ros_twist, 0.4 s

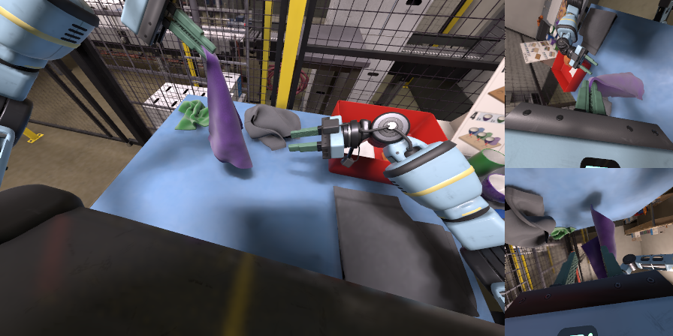R 542 -13 158, -1 93 -37, -100 -1 0, 44. L 503 185 378, 1 -77 -64, -31 60 -74, 3. Base. Head 14 54. Camera 184 18 501, 56 14 -81, 25 -97 0

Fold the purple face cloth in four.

right_twist: {linear: {x: 0.002, y: 0.003, z: 0.000}, angular: {x: 0.00, y: 0.00, z: 0.00}}
right_gripper: {position: 0.044}
left_twist: {linear: {x: 0.000, y: 0.000, z: -0.031}, angular: {x: -0.02, y: -0.28, z: -0.23}}
left_gripper: {position: 0.002}
cmd_vel: {linear: {x: 0.000, y: 0.000}, angular: {z: 0.000}}
head: {pan: 0.00, tilt: 0.00}
